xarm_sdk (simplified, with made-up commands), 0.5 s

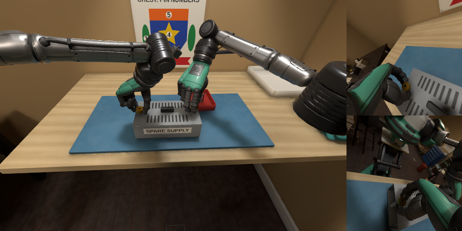R 534 -96 102, -1 1 -100, -83 55 1, 23, tips 15 28 124, 23 66 125, 6 64 125, -10 40 66, -21 39 60. L 533 85 98, 0 0 -100, -53 -85 0, 24, tips 15 -26 124, 23 -66 125, 7 -65 125, -10 -40 66, -22 -39 60. Base. Head -3 33. Camera 151 -4 392, 76 -4 -65, -5 -100 1
right.set_servo_cartesian([533.7, -95.6, 101.6, 179.4, 0.3, -123.6])
right.set_gripper_position(200)
right.move_thumb(14.7, 27.5, 124.3)
right.move_index(23.4, 65.8, 125.0)
right.move_middle(5.8, 64.3, 125.2)
right.move_ring(-10.0, 40.2, 66.0)
right.move_little(-21.5, 38.8, 59.6)
left.set_servo_cartesian([532.9, 85.3, 98.4, 179.9, -0.3, -32.3])
left.set_gripper_position(214)
left.move_thumb(14.8, -26.3, 124.1)
left.move_index(23.4, -66.1, 125.0)
left.move_middle(6.6, -64.8, 125.3)
left.move_ring(-10.0, -40.0, 66.0)
left.move_little(-21.6, -38.7, 59.9)
base.move(0.0, 0.0, 0.0)
head.move(-2.9, 32.5)

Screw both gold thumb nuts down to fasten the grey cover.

right.set_servo_cartesian([533.2, -96.9, 100.7, 180.8, 0.2, -169.5])
right.set_gripper_position(37)
right.move_thumb(16.7, 42.0, 120.7)
right.move_index(22.6, 59.5, 123.7)
right.move_middle(5.8, 57.0, 122.9)
right.move_ring(-10.0, 40.2, 63.5)
right.move_little(-21.0, 39.3, 57.1)
left.set_servo_cartesian([531.0, 85.0, 98.0, 179.7, -0.4, -78.2])
left.set_gripper_position(32)
left.move_thumb(16.3, -42.2, 120.0)
left.move_index(22.4, -58.9, 123.0)
left.move_middle(5.6, -56.6, 122.3)
left.move_ring(-10.0, -40.0, 63.5)
left.move_little(-20.6, -39.2, 57.4)
